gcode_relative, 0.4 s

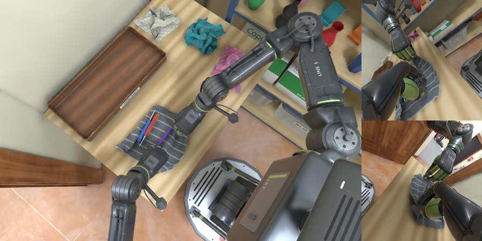R 386 -79 46, 10 6 -99, 12 99 8, 0, tips 14 43 123, 21 54 125, 4 52 125, -13 49 122, -28 50 110. L 388 70 50, 0 -6 -100, -1 100 -6, 9, tips 14 -35 124, 22 -60 127, 4 -57 125, -13 -58 122, -28 -60 109. Base. Camera 295 96 933, 14 -21 -97, -81 -59 1

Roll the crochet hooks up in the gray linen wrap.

T1 G91 G1 X-1.7 Y1.3 Z-6.0 A-0.6 B0.2 C-2.3 S0.0
T2 G91 G1 X-2.0 Y0.5 Z-0.9 A0.4 B0.3 C-0.5 S24.5
T2 M100 (thumb) -0.1 5.5 0.1
T2 M100 (index) -0.2 -4.8 -0.7
T2 M100 (middle) 0.0 -7.3 0.2
T2 M100 (ring) 0.0 -7.3 0.0
T2 M100 (little) 0.0 -7.6 0.0
